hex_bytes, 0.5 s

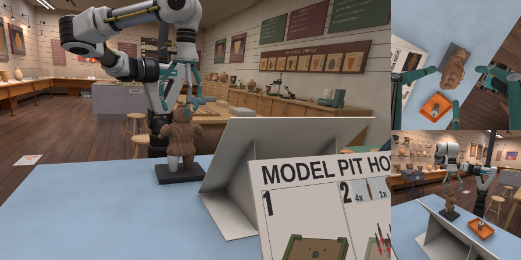R -34 120 702, 0 100 1, -28 -1 96, 100, tips 0 -56 200, 49 28 199, -48 28 199. Base. Camera 349, 2 26 97, 100 -6 0

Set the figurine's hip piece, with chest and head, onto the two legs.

800A2E5218008008006E6800800800800800800800800800800800800
